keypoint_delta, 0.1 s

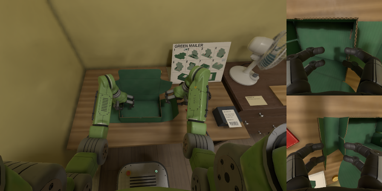R 180 673 396, -30 95 2, -95 -30 -2, 45, tips 19 -31 131, 18 30 131, -18 30 130, -18 -31 131. L -109 727 394, 29 96 1, -96 29 -3, 45, tips 19 31 131, 18 -30 131, -18 -31 131, -18 29 130. Base. Camera 807, 0 84 55, 100 0 0

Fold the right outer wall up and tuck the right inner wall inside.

R557511502497501494490494495t500500501i500501500m500500500r500500500 L498510496502501499509496500t500503502i500500500m500500500r500502501 B500500500
